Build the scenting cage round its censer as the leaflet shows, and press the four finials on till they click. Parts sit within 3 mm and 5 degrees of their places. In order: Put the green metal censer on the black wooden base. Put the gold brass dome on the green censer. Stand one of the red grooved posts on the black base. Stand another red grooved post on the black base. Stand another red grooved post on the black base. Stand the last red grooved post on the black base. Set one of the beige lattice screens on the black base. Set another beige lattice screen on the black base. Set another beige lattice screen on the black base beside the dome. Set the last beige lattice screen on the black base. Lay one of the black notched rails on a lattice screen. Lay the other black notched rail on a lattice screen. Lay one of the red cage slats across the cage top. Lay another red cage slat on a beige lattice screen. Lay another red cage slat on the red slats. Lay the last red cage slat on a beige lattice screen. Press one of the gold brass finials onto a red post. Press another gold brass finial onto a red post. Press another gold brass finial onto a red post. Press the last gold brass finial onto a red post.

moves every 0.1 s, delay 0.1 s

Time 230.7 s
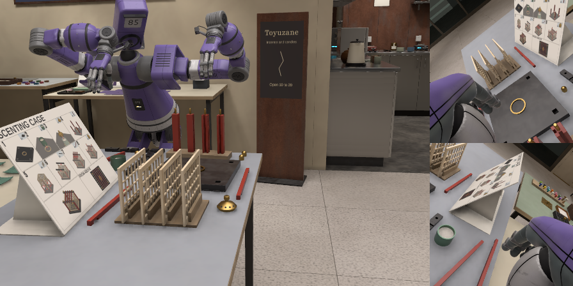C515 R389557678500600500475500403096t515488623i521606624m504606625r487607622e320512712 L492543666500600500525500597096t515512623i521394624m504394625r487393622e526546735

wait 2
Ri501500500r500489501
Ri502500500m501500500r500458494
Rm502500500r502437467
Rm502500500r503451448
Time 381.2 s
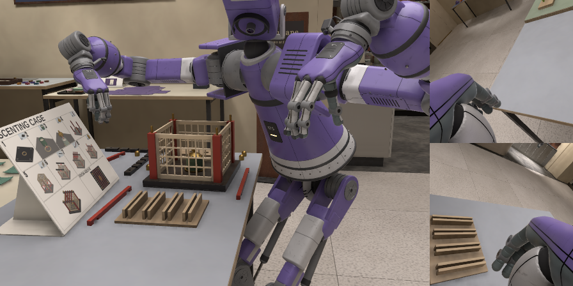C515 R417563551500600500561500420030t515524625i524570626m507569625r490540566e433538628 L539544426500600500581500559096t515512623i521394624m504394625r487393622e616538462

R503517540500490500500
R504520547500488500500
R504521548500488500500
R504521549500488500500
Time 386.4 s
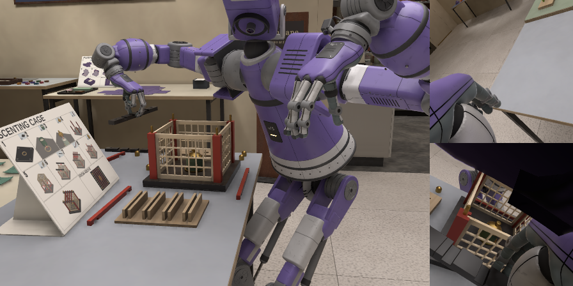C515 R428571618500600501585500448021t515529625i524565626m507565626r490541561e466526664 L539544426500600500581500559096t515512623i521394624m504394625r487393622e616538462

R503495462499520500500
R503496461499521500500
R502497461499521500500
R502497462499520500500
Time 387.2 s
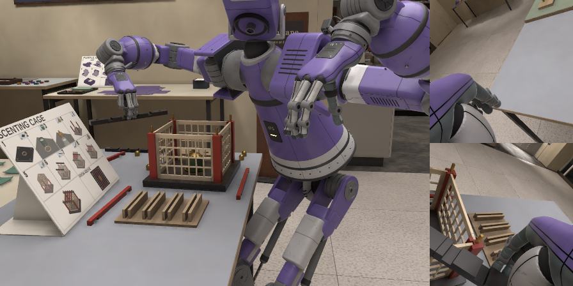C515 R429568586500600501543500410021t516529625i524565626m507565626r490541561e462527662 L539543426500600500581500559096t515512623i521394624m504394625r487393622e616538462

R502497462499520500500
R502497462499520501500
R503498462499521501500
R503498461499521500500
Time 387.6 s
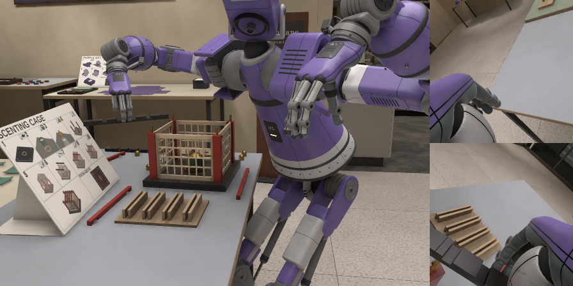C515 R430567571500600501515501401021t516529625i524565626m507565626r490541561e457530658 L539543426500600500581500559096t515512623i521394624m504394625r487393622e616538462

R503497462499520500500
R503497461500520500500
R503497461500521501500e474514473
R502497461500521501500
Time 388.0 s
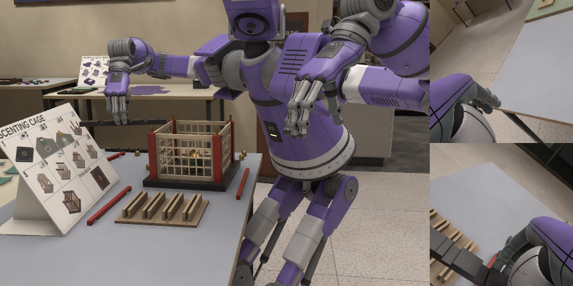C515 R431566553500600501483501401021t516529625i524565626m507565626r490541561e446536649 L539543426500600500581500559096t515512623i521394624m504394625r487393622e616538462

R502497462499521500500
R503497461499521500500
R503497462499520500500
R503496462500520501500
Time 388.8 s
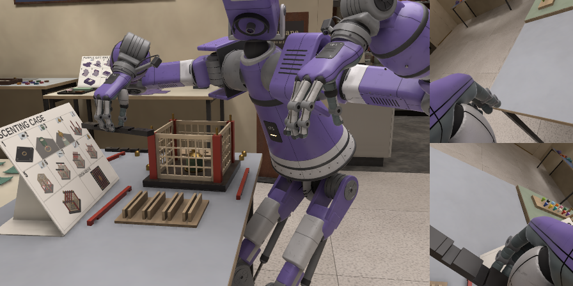C515 R432563522501600500432501427021t516529625i524565626m507565626r490541561e428542610 L539544426500600500581500559096t515512623i521394624m504394625r487393622e615538462

R504497464500520501500
R504497465500519501500
R502498472500515500500
R501499481500510500500e502491476
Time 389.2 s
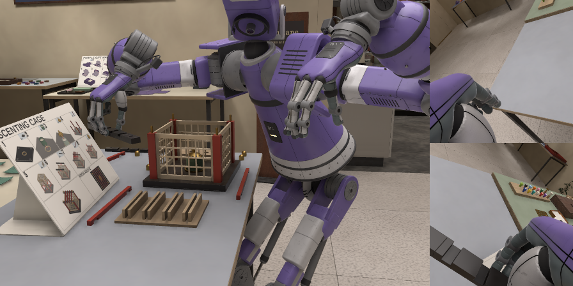C515 R433562510500600500417501444021t516529625i524565626m507565626r490541561e427540590 L539544426500600500581500559096t515512623i521394624m504394625r487393622e615538462

R500499491e501491490
R500499497499501501500
hold
hold
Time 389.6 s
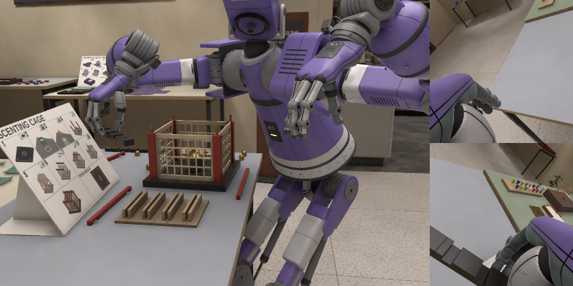C515 R433562508500600500415500448021t516529625i524565626m507565626r490541561e427538587 L539544426500600500581500559096t515512623i521394624m504394625r487393622e616538463

Rt500507498m499497498 B500500499
B498501494
B496502484
B493503472
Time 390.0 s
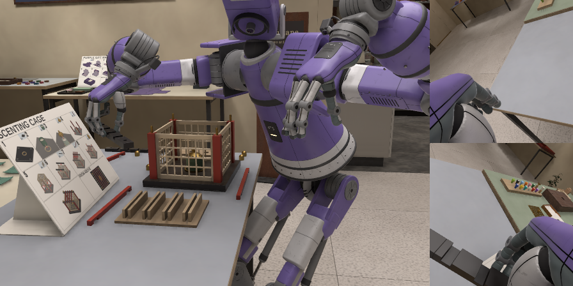C515 R432562510500600500414500449020t515530625i524565626m506565625r490541561e428538590 L537544426500600500582500557096t515512623i521394624m504394625r487393622e614538461

B490504460
B488506451
B486507441
B484508433
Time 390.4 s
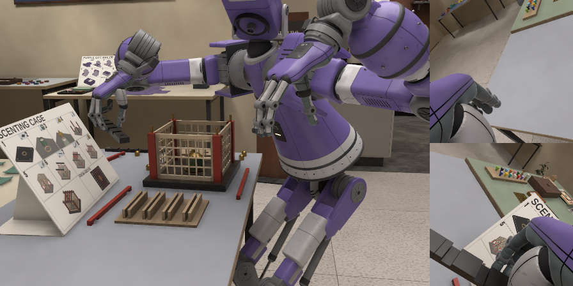C515 R430562527500600500408500461020t515530625i524565626m506565625r490541561e437538607 L523543430500600500589500546096t515512623i521394624m504394625r487393622e604538454

B482509426
B481510420
B480510418
B480510418
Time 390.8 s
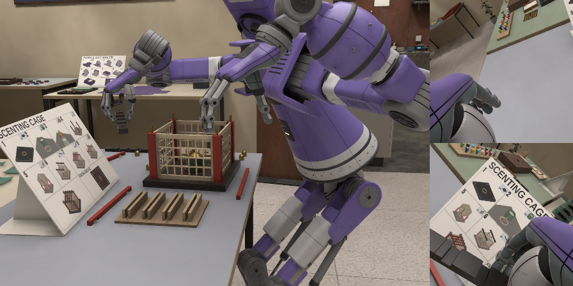C515 R433562555500600500402499482020t515530625i524565626m506565625r490541561e456538631 L502543440500600500597500525096t515512623i521394624m504394625r487393622e586538446

B480510417
B481510419
B482510423
B483509429
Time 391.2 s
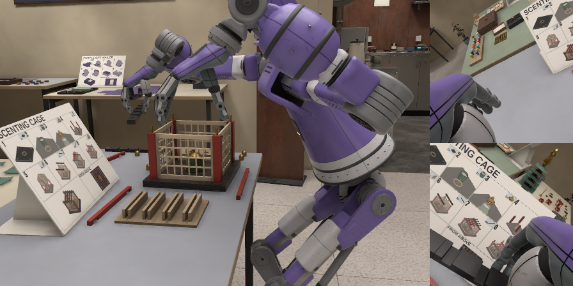C515 R441562583499600500400499505020t515530625i524565626m506565625r490541561e482538652 L483543455500600500600500503096t515512623i521394624m504394625r487393622e566538442

B484508435
B486506445
R500500500 B489505454
B492504466
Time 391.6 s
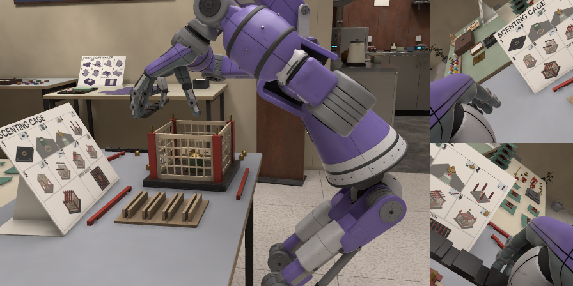C515 R452562603499600500403499523020t515530625i524565626m506565625r490541561e503538663 L471543470500600500599500485096t515512623i521394624m504394625r487393622e551538442

B495503477
B497501489
hold
hold
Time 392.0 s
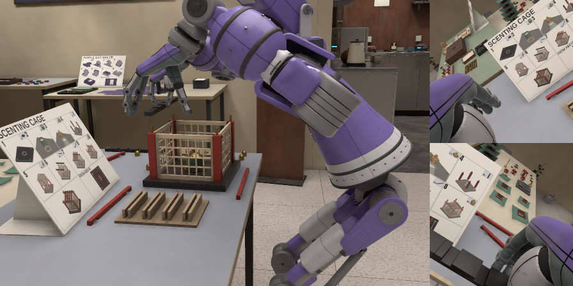C515 R454562606499600500403500526020t515530625i524565626m506565625r490541561e508538665 L469543472500600500598500482096t515512623i521394624m504394625r487393622e547538442

hold
Rm500498500
hold
hold
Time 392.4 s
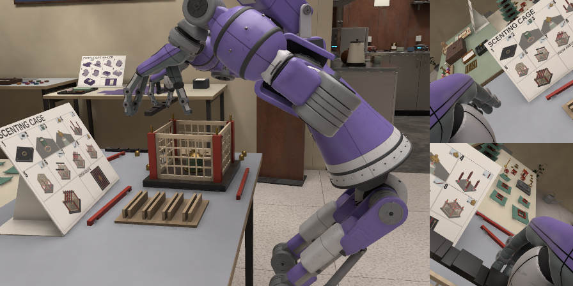C515 R454562606500600500403500526020t515530625i524565626m506566625r490541561e508538665 L469543472500600500598500482096t515512623i521394624m504394625r487393622e548538442

R500507501
R500515501
R500519501500500501500
R500517501
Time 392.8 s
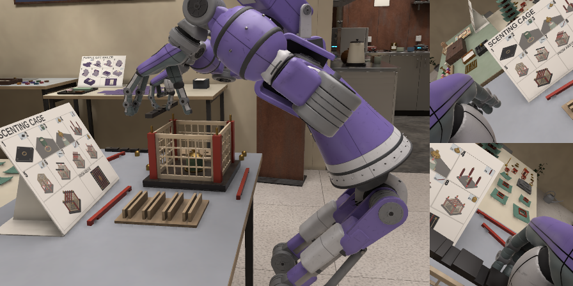C515 R454568606499600500403499526020t515530625i524565626m506566625r490541561e509541666 L469543472500600500598500482096t515512623i521394624m504394625r487393622e548538442

R500510501
hold
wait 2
R500502499
R500505499
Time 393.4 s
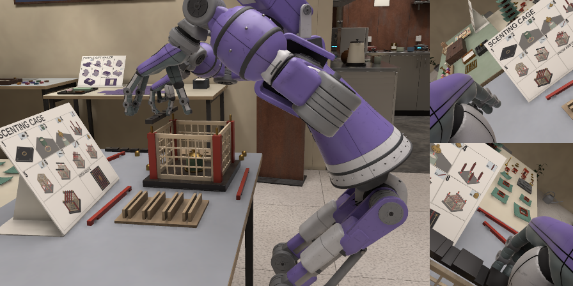C515 R454569606499600500403499526020t515530625i524565626m506566625r490541561e510543666 L469543472500600500598500482096t515512623i521394624m504394625r487393622e548538442

R500507499
R499506500
R499506500
R500506500
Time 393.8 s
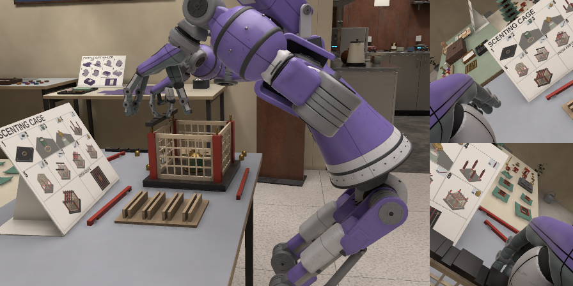C515 R454572606499600500403499526020t515530625i524565626m506566625r490541561e510544666 L469543472500600500598500482096t515512623i521394624m504394625r487393622e548538442

R501504500
hold
R500500500
hold
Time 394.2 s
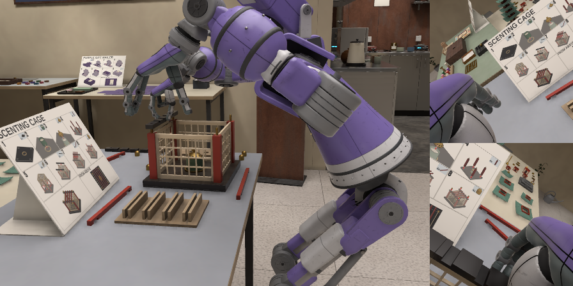C515 R454573606499600500403499526020t515530625i524565626m506566625r490541561e510545666 L469543472500600500598500482096t515512623i521394624m504394625r487393622e548538442

R500501500
R500505500
R500509500
R500510501
R500509500
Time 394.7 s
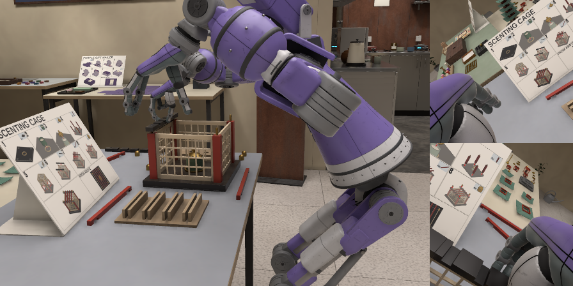C515 R454577606499600500403499526020t515530625i524565626m506566625r490541561e511546666 L469543472500600500598500482096t515512623i521394624m504394625r487393622e548538442

R500506500
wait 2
Rt500503500i500498500m500499500
Rt500501500i500499500m500499500
Rt500499500i500501500m500501500
Rt500498500i500502500m500502500
R500500500t500498500i500503500m500503500
Rt500497500i500503500m500503500
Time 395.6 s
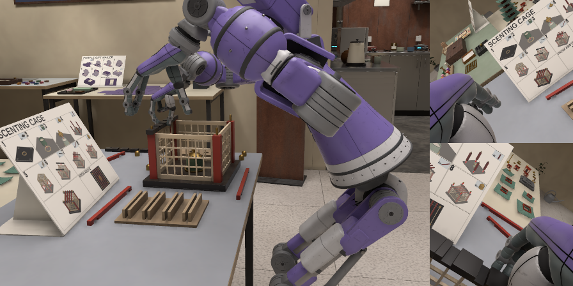C515 R454578606499600500403499526025t514527625i524567626m506568626r490541561e511547666 L469544472500600500598500482096t515512623i521394624m504394625r487393622e548538442

Rt500494500i500506500m500506500r500500502
Rm500504500r500499503
Rr500499504
hold
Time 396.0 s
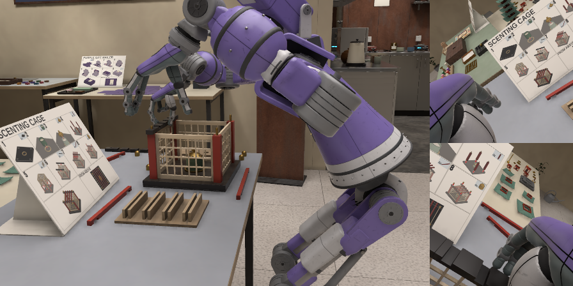C515 R454578606499600500403499526035t514522625i524572626m506573626r490540563e511547666 L469543472500600500598500482096t515512623i521394624m504394625r487393622e548538442

Ri500500499r500500502
hold
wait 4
R500497500
R500490500500500499500
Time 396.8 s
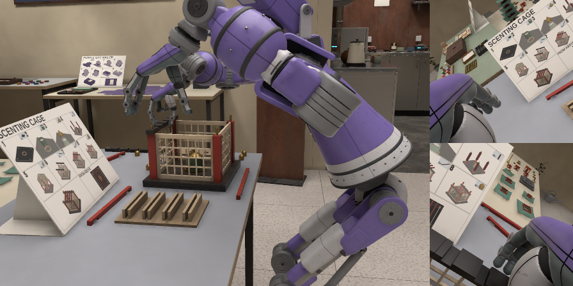C515 R454577606499600500403499526036t514521625i524573625m506573626r490540566e511547666 L469543472500600500598500482096t515512623i521394624m504394625r487393622e548538442

R500482500
R500477500e496484498
R499475500
R500479500
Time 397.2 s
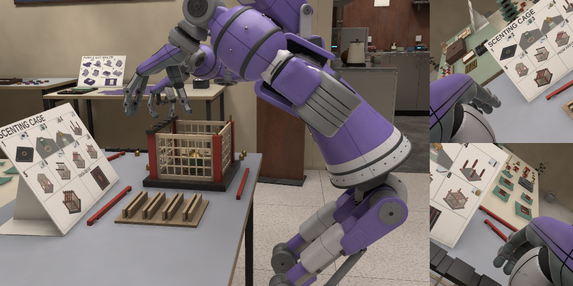C515 R454568606499600500403499526036t514521625i524573625m506573626r490540566e509542666 L469543472500600500598500482096t515512623i521394624m504394625r487393622e548538442

R500487500
R500494500
hold
R500500500
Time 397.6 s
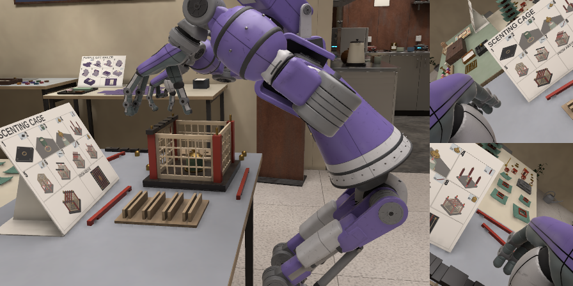C515 R454565606499600500403499526036t514521625i524573625m506573626r490540566e509540665 L469544472500600500598500482096t515512623i521394624m504394625r487393622e548538442

hold
B504500500
B516500501
B533499501
R496502501500500499500 B547499501
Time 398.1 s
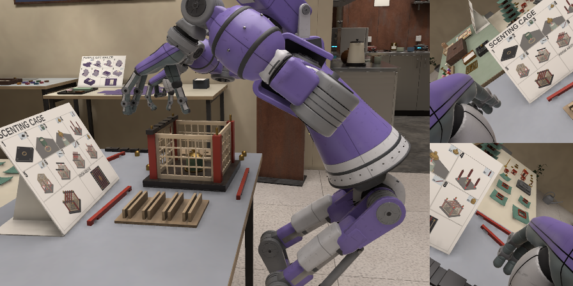C515 R449565607499600500403499525036t514521625i524573625m506573626r490540566e503540666 L464543473499600500598501482096t515512623i521394624m504394625r487393622e542538443

B556498501
B555499501
B546499501
B531499501
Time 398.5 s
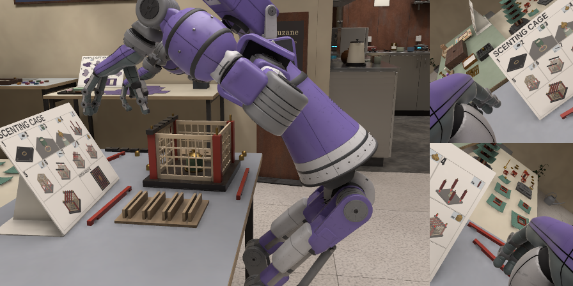C515 R426566611500600500403500525036t514521625i524573625m506573626r490540566e481540671 L441544478500600500598500482096t515512623i521394624m504394625r487393622e521538447

B514500500
hold
hold
hold
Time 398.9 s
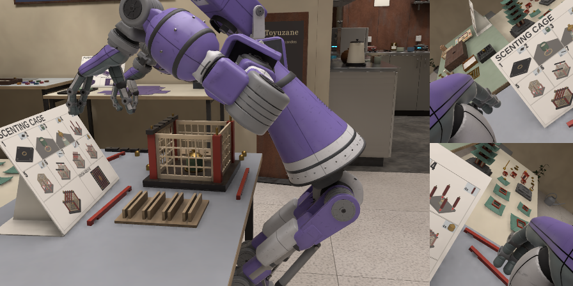C515 R424565612500600500403500525036t514521625i524573625m506573626r490540566e478540671 L439543478500600500598500482096t515512623i521394624m504394625r487393622e518538448

hold
hold
hold
hold
